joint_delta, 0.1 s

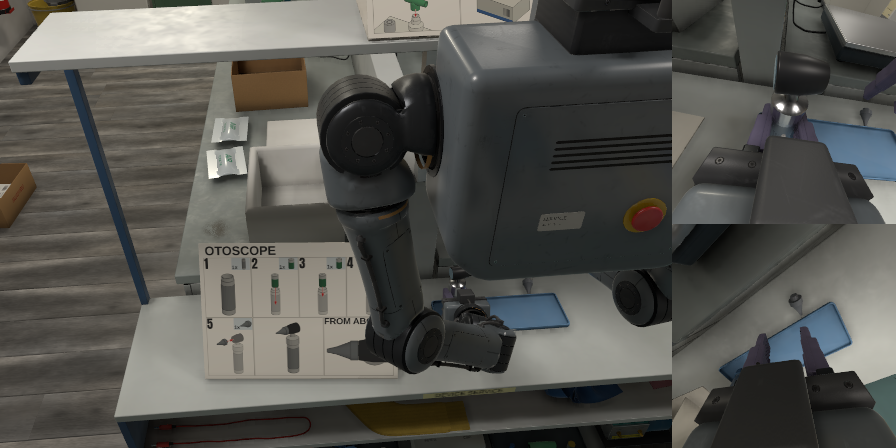R joints -4 -2 -11 86 22 -74 13, 417 -186 94, 12 -2 -99, -40 -92 -3, 45. L joints -11 -6 -51 57 49 9 18, 358 -13 79, 91 -4 -41, -4 -100 0, 33. Torso joints 679. Base. Camera -581 321 1077, 78 -5 -63, -8 -100 -2

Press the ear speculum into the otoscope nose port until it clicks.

R507505542468420538444500 L500500500501501501500468 B500500500
